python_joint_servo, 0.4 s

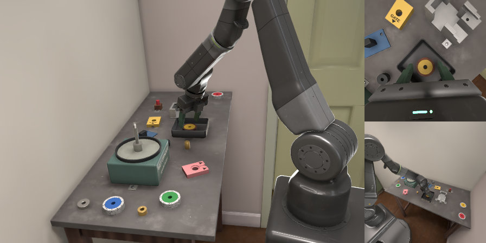R joints 22 35 97 -6 29 13, 511 -265 943, 28 -17 -95, -51 -86 0, 64. Torso joints 468. Base. Camera 118 685 1447, 36 -82 -44, -93 -37 -7
arm.servo_j([0.384, 0.615, 1.695, -0.106, 0.504, 0.232])
arm.gripper.move(0.064)
torso.move(0.468)
base.move(0.000, 0.000, 0.000)

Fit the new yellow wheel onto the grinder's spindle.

arm.servo_j([0.455, 0.563, 1.515, -0.084, 0.716, 0.194])
